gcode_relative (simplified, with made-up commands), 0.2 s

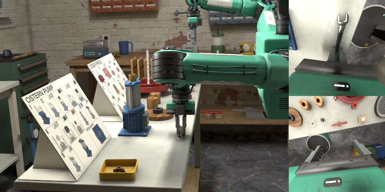R 432 -546 321, 0 0 -100, 0 -100 0, 110. L 447 46 16, 0 4 -100, -100 -3 0, 12. Base. Camera 294 1576 521, 19 -96 -23, -98 -18 -4

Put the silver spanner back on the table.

T2 G91 G1 X-0.1 Y-0.3 Z-2.7 A-0.2 B-0.1 C0.0 S26.3
